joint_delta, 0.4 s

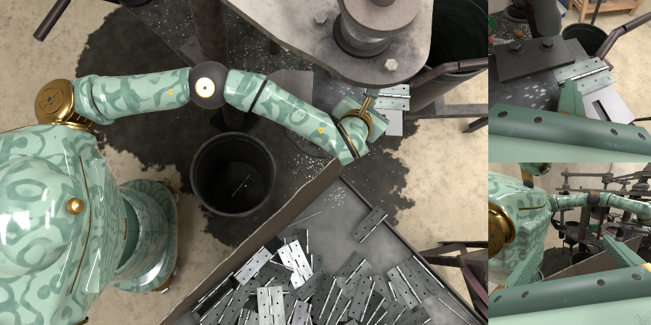R joints 22 50 34 123 -65 109 -93, 348 -275 1036, -10 99 -6, 95 11 29, 110. L joints 122 7 -120 43 93 -95 -64, 805 273 939, 49 65 -58, 77 -64 -6, 0. Torso joints 151. Camera 505 -49 1743, -1 22 -98, 100 -3 -1

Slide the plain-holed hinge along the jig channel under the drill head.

R502501500501501499502500 L544567489673522438614504
